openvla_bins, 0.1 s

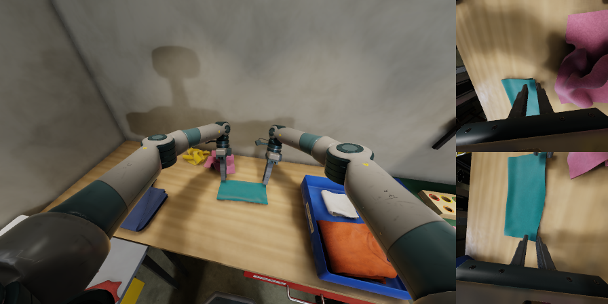R 196 152 800, -17 95 27, 15 -25 96, 22. L -23 134 824, 3 97 24, 15 -25 96, 22. Base. Camera 677, 0 -76 -65

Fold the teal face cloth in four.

129 123 127 137 129 128 43 128 122 128 137 130 126 44 128 128 128
